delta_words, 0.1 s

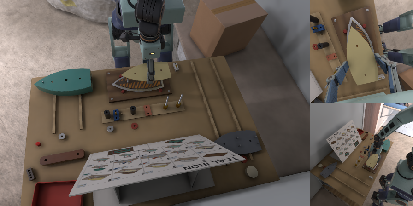R 20 649 483, 1 100 0, -20 0 98, 91. Base. Camera 747, 7 89 46, 100 -7 0

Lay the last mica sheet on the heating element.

R left 30 down 22 near 3 tipleft 1 close 4 B500500500
